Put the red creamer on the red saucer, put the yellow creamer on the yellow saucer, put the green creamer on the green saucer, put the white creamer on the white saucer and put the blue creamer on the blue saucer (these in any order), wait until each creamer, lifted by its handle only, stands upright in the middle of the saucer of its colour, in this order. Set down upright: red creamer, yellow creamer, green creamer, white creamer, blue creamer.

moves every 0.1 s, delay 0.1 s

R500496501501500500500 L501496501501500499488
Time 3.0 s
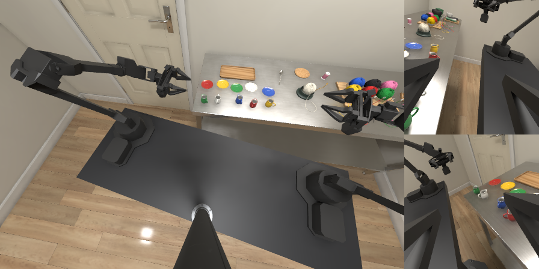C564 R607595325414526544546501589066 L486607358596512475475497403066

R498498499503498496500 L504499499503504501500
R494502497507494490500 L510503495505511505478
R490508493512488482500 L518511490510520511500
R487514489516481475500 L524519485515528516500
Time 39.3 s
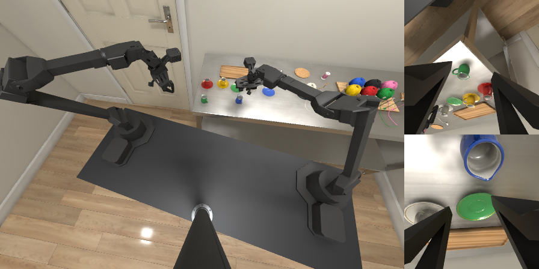C564 R557647390495591541405508470042 L465617363528595514455500589042

R428487476507481504500
R428489475507481504500
R428489475506481503500
R429488476506482503500
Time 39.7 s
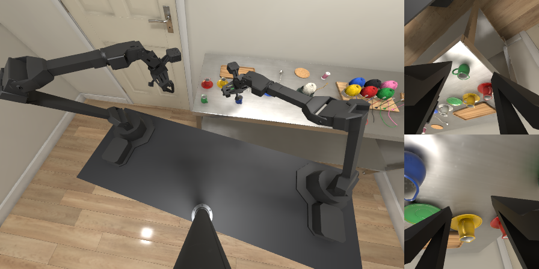C564 R536646381484589543413508451042 L465617363528595514455500589042

R436490479505485503500
R446493483504489502500
R462496491
R476497499
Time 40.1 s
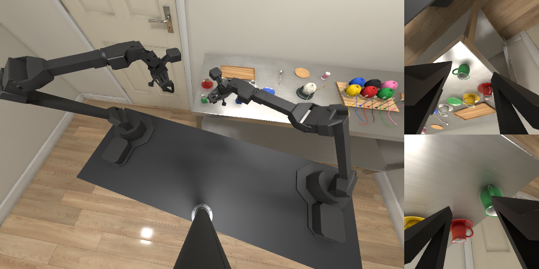C564 R515647373475587543423509437042 L465617363528595514455500589042

R488495504
hold
R497490505503500502500
hold
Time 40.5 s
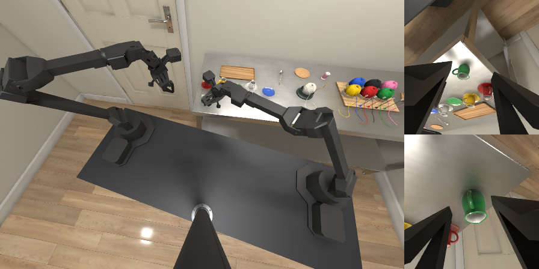C564 R510649372475587542424510435042 L465617363528595514455500589042

hold
R496495507501500502500
R494501510501500502493
R492509514500500502500
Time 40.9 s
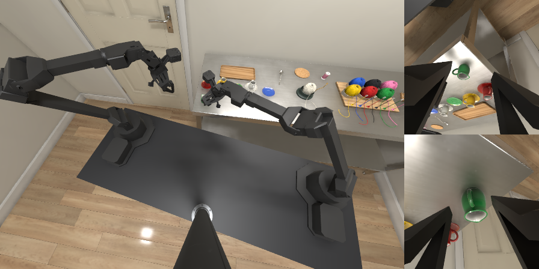C564 R510649373474586543425510435042 L465617363528595514455500589042

R493511517501500503492
R494509515501500503500
R495504513
hold
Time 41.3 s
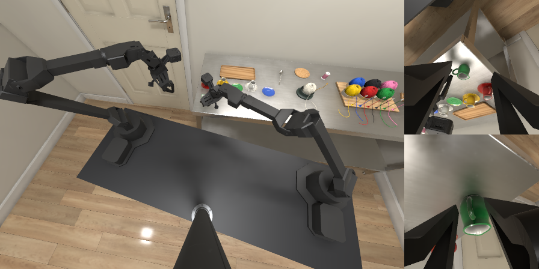C564 R508657376474587542425509435028 L465617363528595514455500589042

hold
hold
hold
R497489503501500502472
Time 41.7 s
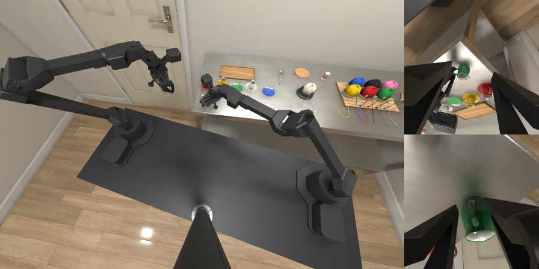C564 R507658377473587542425509435028 L465617363528595514455500589042

hold
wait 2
R497486503502500502500
R497471504503500503500
R498455506504500504500
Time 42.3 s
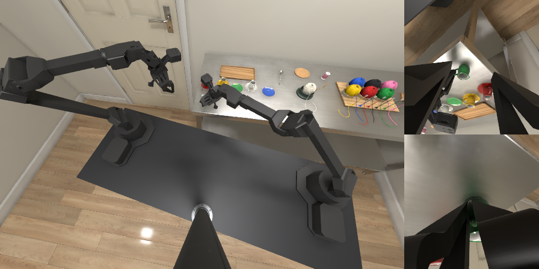C564 R507658377473587542424508435004 L465617363528595514455500589042

R503441508
R511431512
R525426520
R540433527504501505500
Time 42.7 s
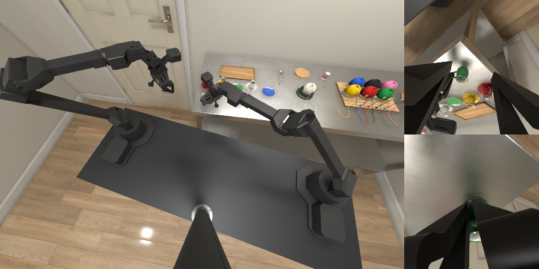C564 R509651378474587542425509434004 L465617363528595514455500589042

R553447532
R560457535
R562463534
R561466531
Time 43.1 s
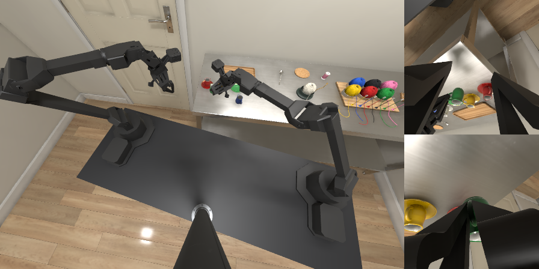C564 R525643387474587541425508434004 L465617363528595514455500589042

R559468528503501503500
R557469528
R555473528
R552480528
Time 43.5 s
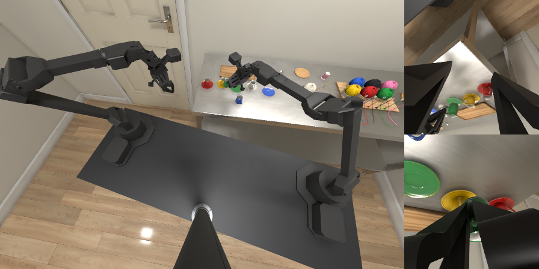C564 R545641395474588541425508435004 L465617363528595514455500589042

R543497524503501502500
R533512518501500502500
R518517510501500501500
R506519504500499501500
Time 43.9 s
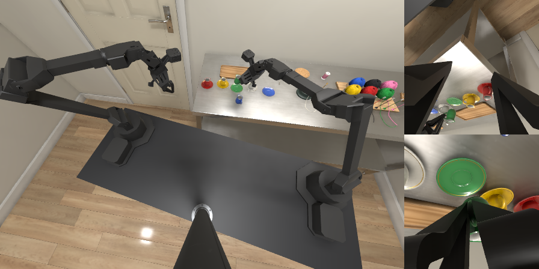C564 R558644402474587541424508435004 L465617363528595514455500589042

R500513501
hold
hold
hold
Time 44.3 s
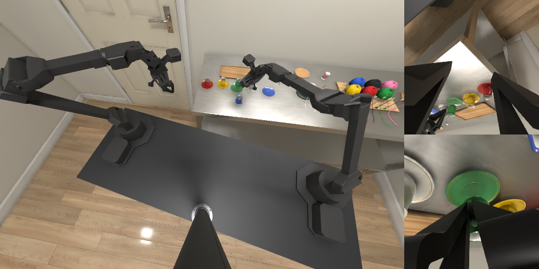C564 R560651402474588540425507435004 L465617363528595514455500589042

R498499502502500501500
R498506502502501500500
R498511502
R497511501503501500500
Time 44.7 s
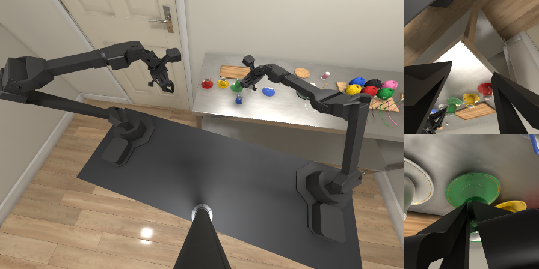C564 R560653403474588540424507435004 L465617363528595514455500589042

R495508501
R494504501
hold
hold
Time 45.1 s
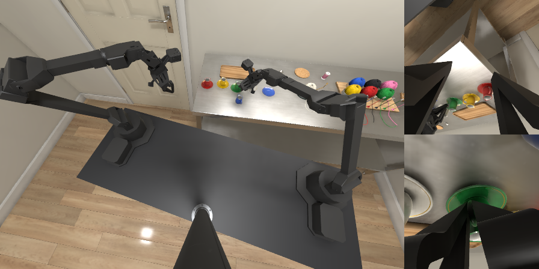C564 R560657403475588541424509436004 L465617363528595514455500589042

R498496501501499500500
hold
hold
R498496501501499500524
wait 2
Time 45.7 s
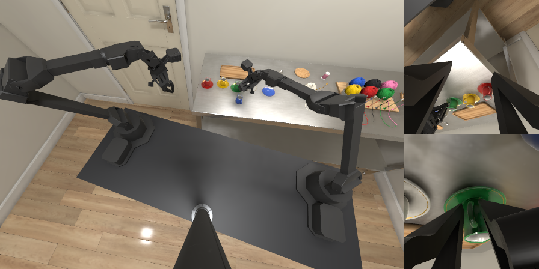C564 R560658403475588541424509435028 L465617363528595514455500589042

hold
R498490501502500501507
R500477500503500502500
R502462497504501502507
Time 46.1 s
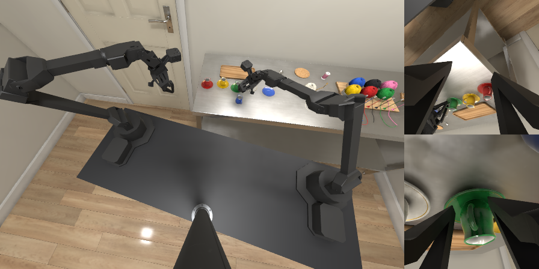C564 R560659402475588541424509435035 L465617363528595514455500589042

R503447488504504502500
R504437477503508501500
R500443462500513500500
R495456450498515499500
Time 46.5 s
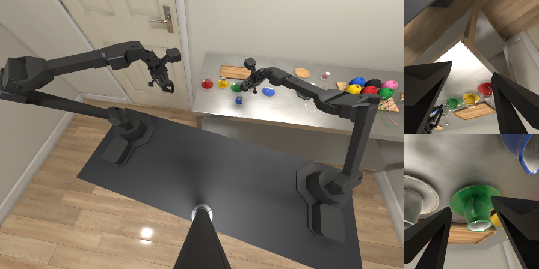C564 R562650397478588541420508441042 L465617363528595514455500589042

R492467445497516498500
R491473445497515498500
R494478452498513498500
R496483461499511498500
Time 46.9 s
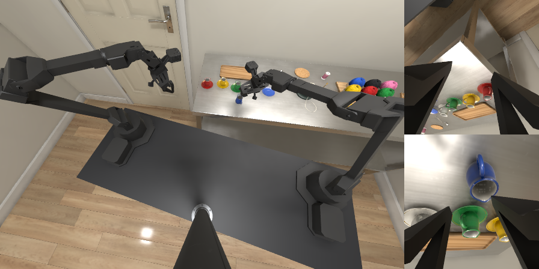C564 R560646380488592538410507457042 L465617363528595514455500589042

R497495476500506499500
R497504489500503499500
R498503498
hold
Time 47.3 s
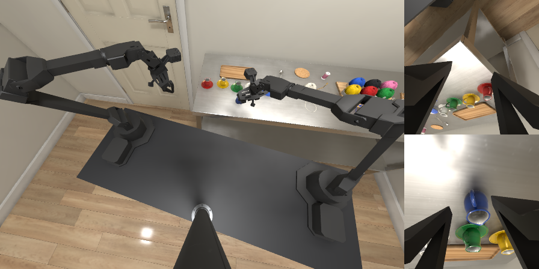C564 R559647371494593536407508463042 L465617363528595514455500589042

hold
hold
R496501506
R494506510502499501493
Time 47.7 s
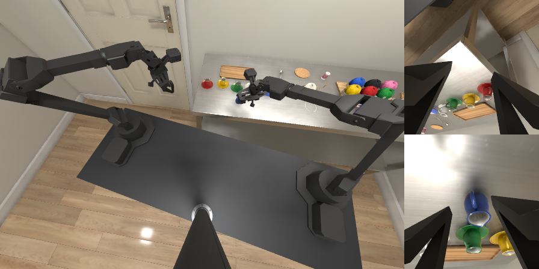C564 R559648372494593536407508464042 L465617363528595514455500589042

R493512515
R493513517502499502491
R495511516
R497506514
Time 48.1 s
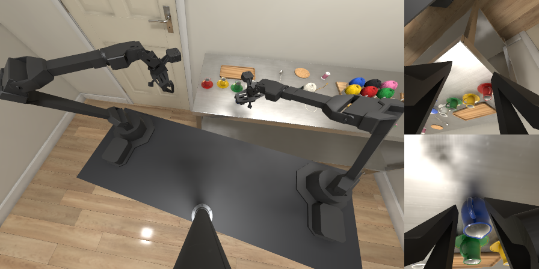C564 R558655374494593536408508462028 L465617363528595514455500589042

R497500510
hold
hold
hold
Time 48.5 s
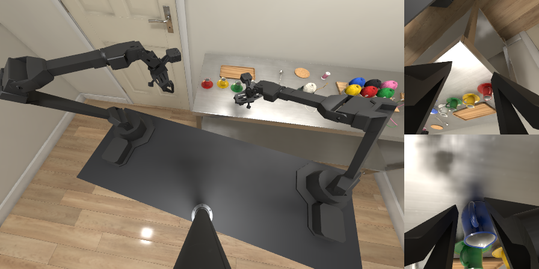C564 R558658375494593535408508463028 L465617363528595514455500589042

R497491506502500502472
hold
hold
hold
R497489506503500502500
